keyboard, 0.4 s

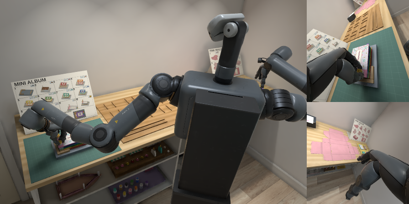R 654 509 1123, 0 100 0, 21 0 98, 96, tips 17 -13 122, 29 106 123, 6 107 125, -18 107 121. L -416 764 817, -1 100 0, -41 0 -91, 10, tips 19 -31 124, 24 -58 126, 6 -57 124, -13 -40 61. Base. Camera 847, 4 52 85, 100 -7 0

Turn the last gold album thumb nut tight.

L> a1 r1 s2 i1 e43 x10 thumb -3 1 -1 index 0 2 -1 middle 0 -1 1 ring 0 -1 -3
